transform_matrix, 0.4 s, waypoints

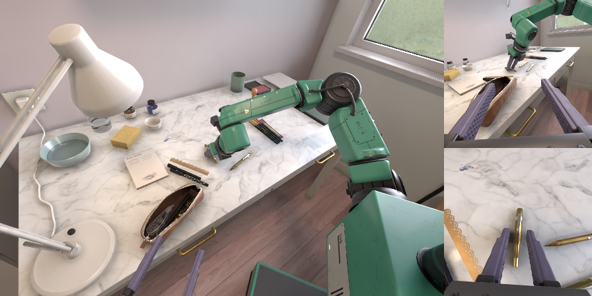R 528 -296 17, 45 -42 -79, -67 -74 0, 29. L 446 76 107, 9 -99 -7, -100 -9 0, 80. Camera 341 197 539, 21 -70 -68, -93 -36 8
right matrix: 0.587 -0.671 0.453 0.528 -0.527 -0.742 -0.415 -0.296 0.614 0.005 -0.789 0.017; gripper: 0.029
left matrix: 0.008 -0.996 0.088 0.446 -0.070 -0.088 -0.994 0.076 0.998 0.002 -0.070 0.107; gripper: 0.080

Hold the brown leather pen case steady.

right matrix: 0.591 -0.666 0.455 0.529 -0.524 -0.746 -0.412 -0.295 0.614 0.005 -0.790 0.036
left matrix: 0.008 -0.996 0.088 0.446 -0.070 -0.088 -0.994 0.076 0.998 0.001 -0.070 0.107
